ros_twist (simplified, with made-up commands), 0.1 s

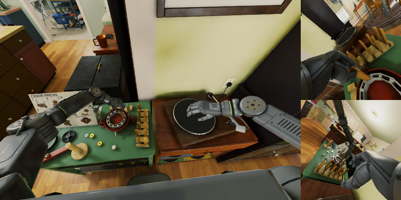R 360 -240 342, 14 37 -92, 34 86 39, 49, tips 12 8 104, 17 69 105, 3 70 105, -11 70 102, -23 72 92. L 551 154 166, 1 -11 -99, 2 99 -11, 5, tips 13 -30 104, 20 -48 105, 5 -48 105, -8 -36 47, -18 -35 43. Base. Head -6 52. Camera 129 -8 789, 62 -6 -78, -10 -99 0

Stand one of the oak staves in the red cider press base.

right_twist: {linear: {x: 0.000, y: 0.000, z: 0.000}, angular: {x: 0.00, y: 0.00, z: 0.00}}
right_gripper: {position: 0.048}
right_thumb: {thumb_x: 0.000, thumb_y: 0.000, thumb_z: 0.000}
right_index: {index_x: 0.000, index_y: 0.000, index_z: 0.000}
right_middle: {middle_x: 0.000, middle_y: 0.000, middle_z: 0.000}
right_ring: {ring_x: 0.000, ring_y: 0.000, ring_z: 0.000}
right_little: {little_x: 0.000, little_y: 0.000, little_z: 0.000}
left_twist: {linear: {x: 0.002, y: -0.002, z: -0.018}, angular: {x: 0.00, y: 0.00, z: 0.00}}
left_gripper: {position: 0.000}
left_thumb: {thumb_x: 0.000, thumb_y: 0.000, thumb_z: 0.000}
left_index: {index_x: 0.000, index_y: 0.000, index_z: 0.000}
left_middle: {middle_x: 0.000, middle_y: 0.000, middle_z: 0.000}
left_ring: {ring_x: 0.000, ring_y: 0.000, ring_z: 0.000}
left_little: {little_x: 0.000, little_y: 0.000, little_z: 0.000}
cmd_vel: {linear: {x: 0.000, y: 0.000}, angular: {z: 0.00}}
head: {pan: 0.00, tilt: 0.00}
